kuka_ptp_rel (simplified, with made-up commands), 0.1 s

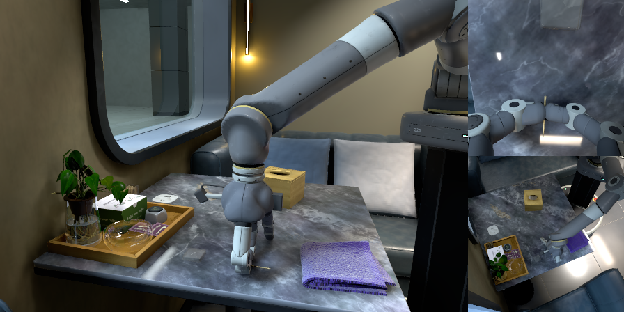R joints -26 71 -49 82 42 65 79, 691 -43 3, 0 0 -100, -70 -71 0, 0, tips 0 -12 157, 30 122 159, 0 7 159, -30 122 159. Torso joints 747. Camera 1035 456 354, -52 -83 -21, -85 53 1

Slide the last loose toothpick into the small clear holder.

SET_index({index_x 0.0, index_y -3.4, index_z 2.3})
SET_ring({ring_x 0.0, ring_y -3.5, ring_z 2.4})
